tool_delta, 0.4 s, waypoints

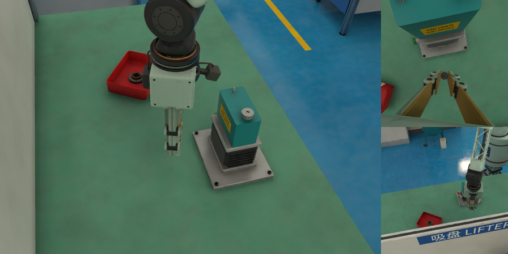R -16 658 570, -1 100 1, -6 1 -100, 24. Base. Camera 732, 3 73 68, 100 -3 0

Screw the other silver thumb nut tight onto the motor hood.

R507495437499501438494 B500500500
